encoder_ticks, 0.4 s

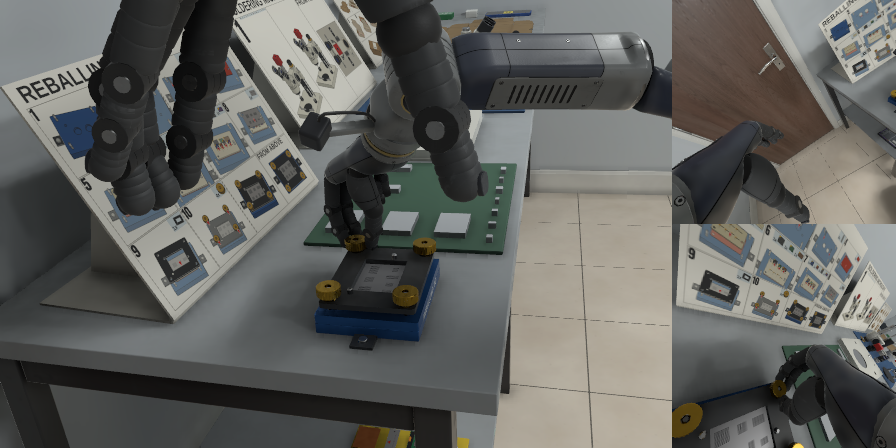R joints -14 10 -8 86 -32 -80 65, 483 -160 47, 0 0 -100, 74 -67 0, 9, tips 6 35 122, 24 62 125, 7 56 124, -10 41 57, -21 41 51. L joints -36 76 81 135 -47 -107 -85, 362 288 303, 0 0 -100, -100 0 0, 96, tips 15 12 123, 21 -106 124, 4 -106 125, -13 -107 122, -28 -104 102. Torso joints 640. Base. Camera 272 521 390, 30 -86 -41, -95 -29 -9
1891,2165,1955,3029,1682,1134,2789,9,6,35,122,24,62,125,7,56,124,-10,41,57,-21,41,51,1633,2908,2965,3585,1508,826,1080,96,15,12,123,21,-106,124,4,-106,125,-13,-107,122,-28,-104,102,640,0,0,2048

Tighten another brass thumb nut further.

1888,2171,1952,3025,1685,1133,2792,12,6,33,122,24,64,125,7,58,124,-10,41,58,-21,40,52,1635,2908,2965,3584,1508,826,1079,96,15,12,123,21,-106,124,4,-106,125,-13,-107,122,-28,-104,102,640,0,0,2048
